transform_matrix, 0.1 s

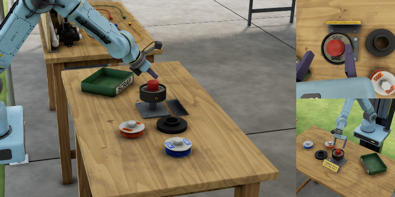R 675 -17 163, 67 16 -72, 23 -97 0, 72. Camera 250 -1675 837, 22 89 -41, 97 -24 0
matrix: 0.702 0.228 0.675 0.675 0.167 -0.974 0.155 -0.017 0.692 0.004 -0.722 0.163; gripper: 0.072

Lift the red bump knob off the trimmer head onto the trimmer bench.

matrix: 0.702 0.235 0.673 0.673 0.168 -0.972 0.165 -0.010 0.692 -0.002 -0.721 0.159
